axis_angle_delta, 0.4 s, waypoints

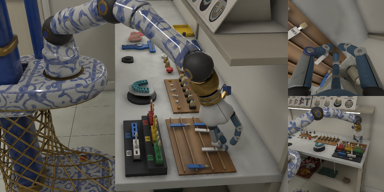R 575 -479 42, 40 -6 -92, 31 -93 20, 15, tips 0 -16 146, 13 7 147, -14 8 147. Base. Camera 285 -1126 596, 8 85 -52, 100 -8 0

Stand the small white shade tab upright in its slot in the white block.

position: -0.6 0.0 -1.9; rotation: 0.05 0.75 0.66 7.6; gripper: 1.5; thumb: 0.0 0.0 0.0; middle: 0.1 0.0 0.0
base: 0.0 0.0 0.0
